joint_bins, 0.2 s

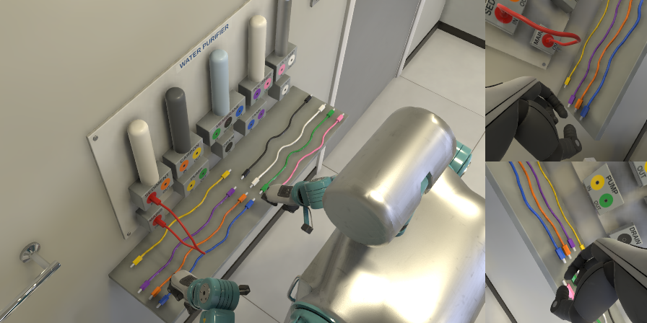R joints 9 41 -52 119 -8 -72 47, 352 -205 946, 7 -23 -97, 98 21 2, 5, tips 18 32 106, 18 61 107, 7 43 74. L joints 10 35 -44 125 -3 -82 34, 368 190 1001, 7 26 -96, -97 25 -1, 5, tips 18 -32 107, 18 -62 108, 7 -43 74. Torso joints 504. Base. Camera -47 496 2273, 35 -46 -81, -79 -61 0

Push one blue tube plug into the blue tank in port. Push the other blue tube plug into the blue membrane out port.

128 117 131 117 123 117 136 13 128 128 128 128 128 128 128 128 128 122 119 134 99 115 141 147 16 128 128 128 128 128 128 128 128 128 128 128 128 128
